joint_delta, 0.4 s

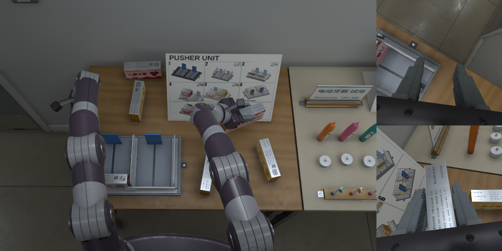R joints -19 28 56 45 115 -63 121, 585 -198 1041, 37 -73 -58, -89 -45 1, 39. L joints 14 33 38 48 154 -68 112, 513 395 1048, -17 38 -91, 91 41 0, 45. Torso joints 775. Base. Camera 21 -25 2254, 38 3 -92, 7 -100 0

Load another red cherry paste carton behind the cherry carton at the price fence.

R447353593603412600515495 L500499501501500501501500 B500500500
